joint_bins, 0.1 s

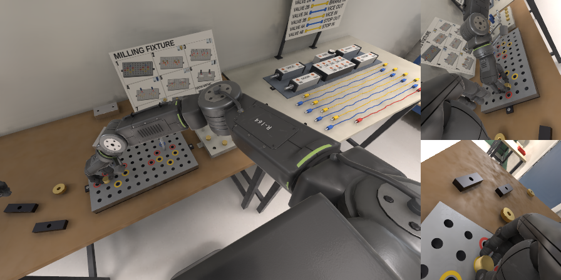R joints 79 2 -106 69 96 -33 -16, 506 155 38, 0 3 -100, 21 98 3, 12, tips 12 27 104, 20 53 105, 4 52 105, -9 36 47, -18 36 43. L joints 105 87 -104 110 118 -64 -48, 429 338 210, 0 0 -100, -42 91 0, 81, tips 13 10 103, 18 -89 104, 3 -90 105, -11 -90 102, -24 -88 86. Torso joints 769. Base. Camera 121 -31 582, 55 -28 -79, -45 -89 0

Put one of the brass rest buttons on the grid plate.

128 128 128 128 128 128 128 36 128 123 129 129 131 129 128 130 129 128 127 128 128 128 128 128 128 128 128 128 128 128 255 128 128 128 128 128 128 128 128 128 128 128 128 128 128 128 128 128 128 128
